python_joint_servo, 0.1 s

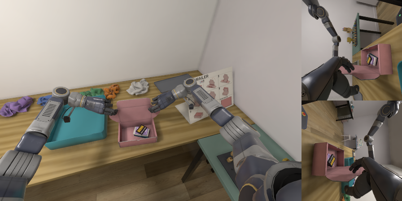R joints 33 64 -65 44 118 -85 -143, 602 -125 168, 45 57 -69, -66 73 18, 47, tips 15 16 124, 24 78 125, 7 78 125, -10 40 66, -21 39 60. L joints 28 63 -54 42 110 -91 -141, 605 117 189, 42 -59 -69, 69 71 -18, 47, tips 15 -16 124, 24 -78 126, 6 -77 125, -10 -40 66, -22 -39 59. Torso joints 632. Base. Head -10 43. Camera 117 -15 697, 71 -13 -69, -18 -98 0
right.servo_j([0.570, 1.109, -1.134, 0.764, 2.060, -1.487, -2.503])
right.gripper.move(0.047)
right.move_thumb(0.015, 0.016, 0.124)
right.move_index(0.024, 0.078, 0.125)
right.move_middle(0.007, 0.078, 0.125)
right.move_ring(-0.010, 0.040, 0.066)
right.move_little(-0.021, 0.039, 0.060)
left.servo_j([0.497, 1.101, -0.940, 0.736, 1.914, -1.583, -2.460])
left.gripper.move(0.047)
left.move_thumb(0.015, -0.016, 0.124)
left.move_index(0.024, -0.078, 0.126)
left.move_middle(0.006, -0.077, 0.125)
left.move_ring(-0.010, -0.040, 0.066)
left.move_little(-0.022, -0.039, 0.059)
torso.move(0.632)
base.move(0.000, 0.000, 0.000)
head.move(-0.181, 0.758)

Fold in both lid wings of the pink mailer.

right.servo_j([0.572, 1.109, -1.134, 0.769, 2.060, -1.486, -2.500])
right.move_thumb(0.014, 0.016, 0.124)
right.move_middle(0.007, 0.077, 0.125)
left.servo_j([0.475, 1.083, -0.981, 0.712, 1.932, -1.536, -2.496])
left.move_thumb(0.015, -0.015, 0.125)
left.move_middle(0.006, -0.078, 0.125)
head.move(-0.182, 0.758)
